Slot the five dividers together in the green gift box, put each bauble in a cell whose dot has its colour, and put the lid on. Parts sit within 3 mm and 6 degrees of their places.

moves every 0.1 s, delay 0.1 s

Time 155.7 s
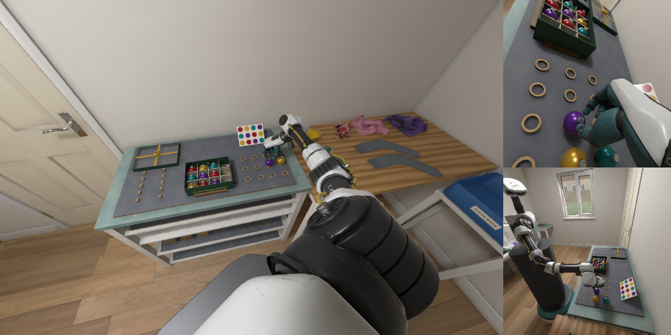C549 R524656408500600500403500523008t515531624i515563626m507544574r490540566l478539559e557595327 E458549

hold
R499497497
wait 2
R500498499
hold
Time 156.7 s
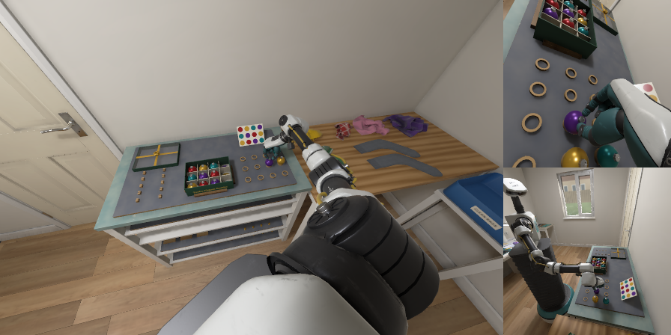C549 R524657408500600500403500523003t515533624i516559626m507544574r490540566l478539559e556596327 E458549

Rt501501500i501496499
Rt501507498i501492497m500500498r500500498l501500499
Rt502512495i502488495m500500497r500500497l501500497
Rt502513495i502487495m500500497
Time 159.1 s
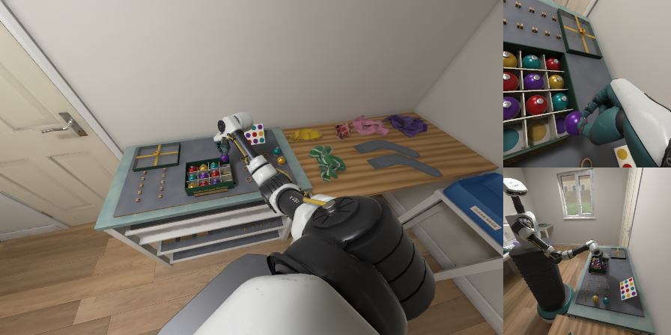C549 R465644403500600500412500547001t515535624i516557626m507545563r490542556l478542551e519608322 E458549

hold
R501499498501500500500
hold
R499498499
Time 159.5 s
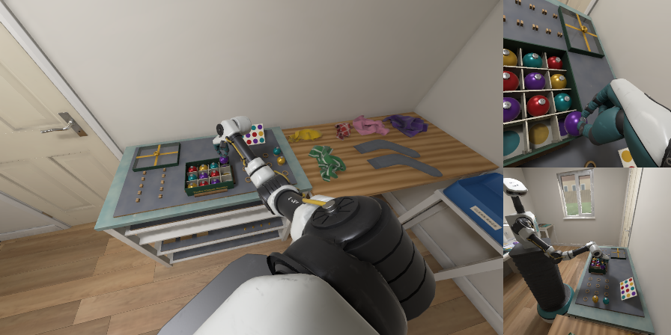C549 R464647403500600500412500547001t515535624i516557626m507545563r490542556l478542551e518609321 E458549

hold
hold
hold
hold
R500505498
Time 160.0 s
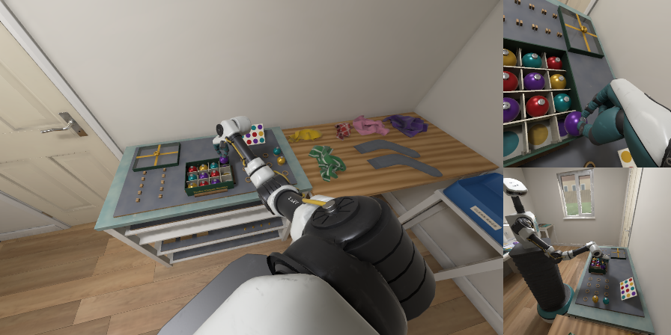C549 R464647403500600500412500547001t515535624i516557626m507545563r490542556l478542551e518609321 E458549

R499512499
R499520498
R499521499
R500519498
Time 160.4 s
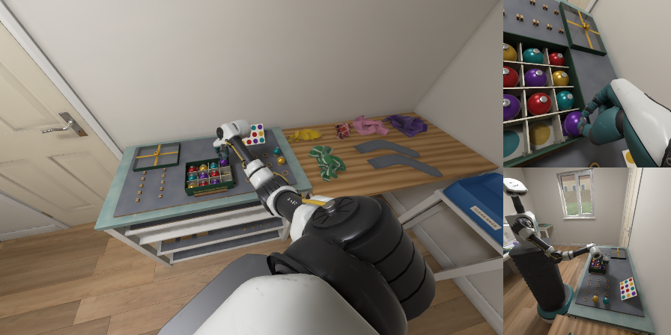C549 R464652403500600500412500547001t515535624i516557626m507545563r490542556l478542551e517609320 E458549

R500513498
R500506498
hold
hold
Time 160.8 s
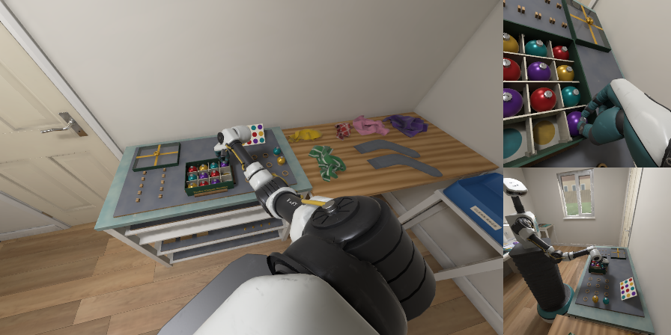C549 R464658403500600500412500547001t515535624i516557626m507545563r490542556l478542551e517610320 E458549

hold
R499498499t501506498i501494498
R499499499t500501500i500499500
Rt500498500i500502500
R501497499t500496500i500504500
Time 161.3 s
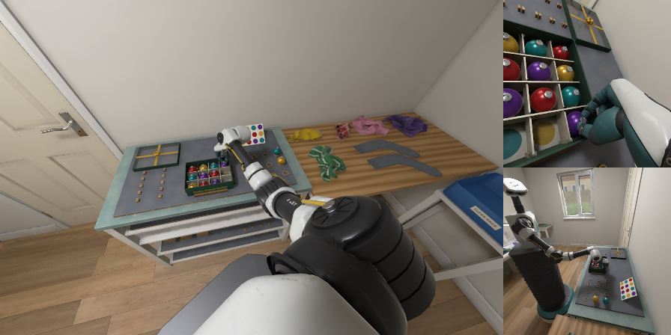C549 R464658403500600500412500547002t515534624i516558626m507545563r490542556l478542551e517610320 E458549

R502486499t500496500i500504500
R507475500i499504500m500500501r500500501
R526474502500499500500t500499500i499503500m500500502r500498503l500500503
R546484504500497500500m500499507r500498506l500499504
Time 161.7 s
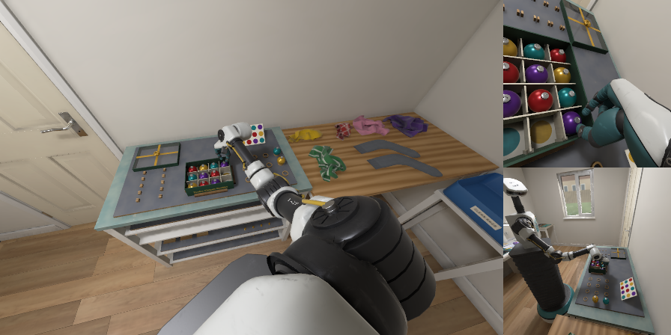C549 R465652403500600501412500547008t515530624i516562626m507545563r490542557l478542551e518609320 E458549

R562494506500496500500m500499504r500499504l501498506
R564498506499495500500m499499507r500500503
R564499506499496500500m499500505r500500502l500500502
R563498506500496500500m500500505r500500502l500500502
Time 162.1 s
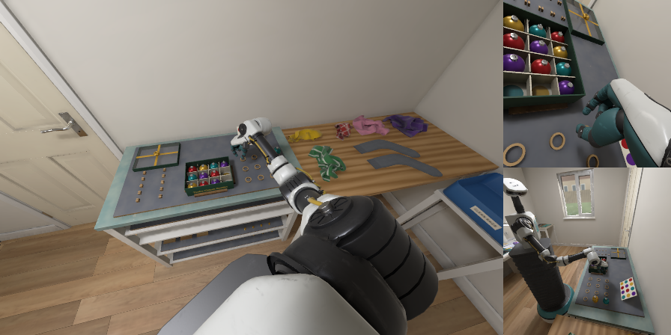C549 R487650406500600500409500543008t515530624i515563626m506543570r490540562l479540557e535608322 E458549

R563499505500496500500r500500502
R563499506500495500500m500500502r500500502
R564499506500496500500r500500502l500499501
R564499506500496500500
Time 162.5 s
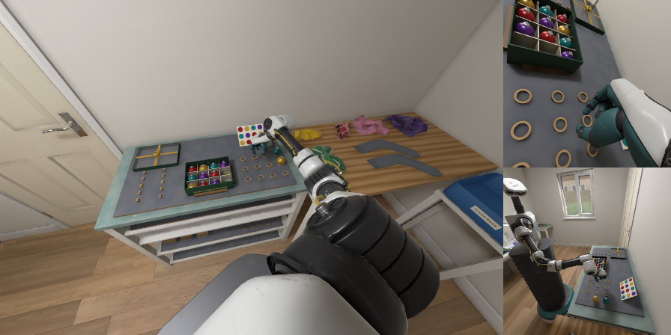C549 R511651408500600500407500537008t515530624i515563626m506543574r490540565l478540559e554601324 E458549

R564499506500496500500r500500501
R560501506500495500500
R545508504l501500500
R526516501
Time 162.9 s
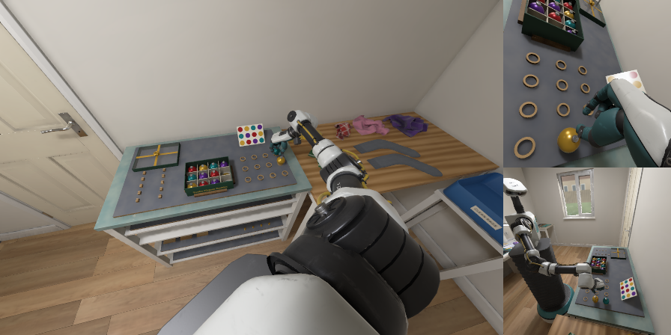C549 R535651411500600500405500532008t515530624i515563626m506543574r490540566l478539560e564591327 E458549

R510514499
hold
hold
R499498497500500500500
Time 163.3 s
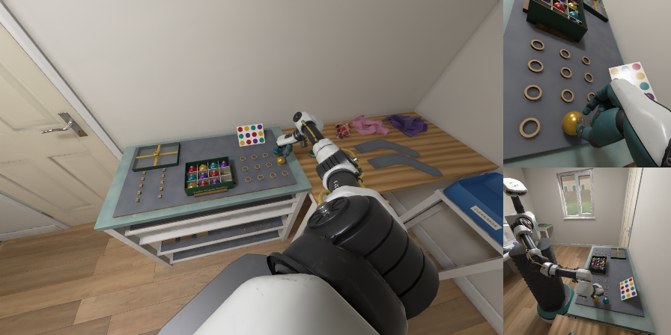C549 R540656412500600500405500531008t515530624i515563626m506543574r490540566l479539560e561590328 E458549

hold
hold
R499502498t500504500i501493499
R499506497
R498506497t500504500i501494500
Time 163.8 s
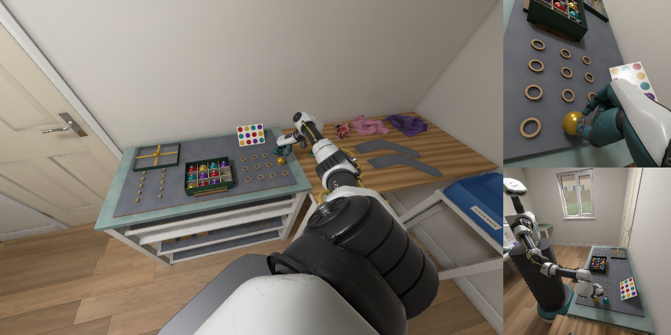C549 R540657412500600500405500531007t515531624i515562626m506543574r490540566l479539560e560591329 E458549

R499501497t500504500i500496500
Rt500502499i500498499
Rt501507498i501494497m500500498r500500498l500500498
R500499498t501508497i502491496m500500497r500500497
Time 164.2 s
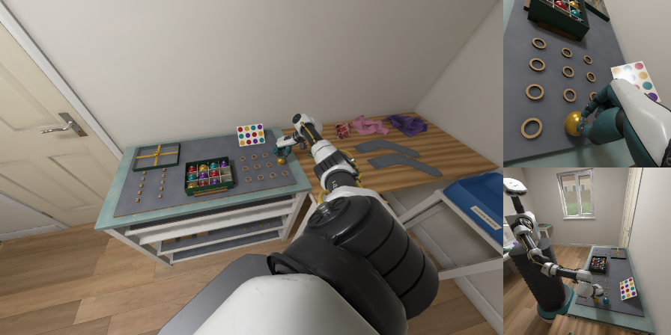C549 R540659411500600500405500531002t515534624i516558625m506544574r490540566l479539560e560591329 E458549

Rt501509498i502490497l501500497
Rm500500497r500500497
R500497497m500500497r500500497l501500498
R501487498m500500497l500500498
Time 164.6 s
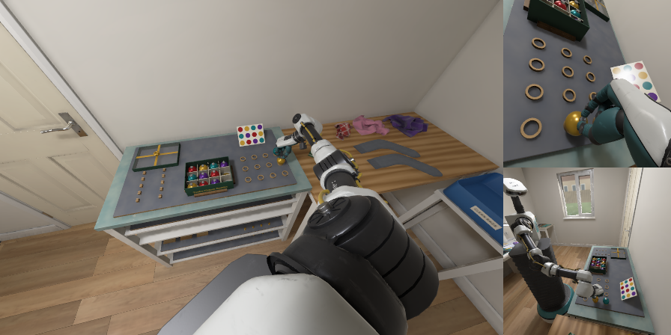C549 R540659412500600500405500531000t515535624i517557625m506544571r490540562l479539556e559591329 E458549

R499475498t500509497i501489496m500500497r500500497l500500498
R488462496500501500500t501512496i502487495m500500497l500500498
R474459490500502500500
R458468484500504500500m500500497r500501498l500501498
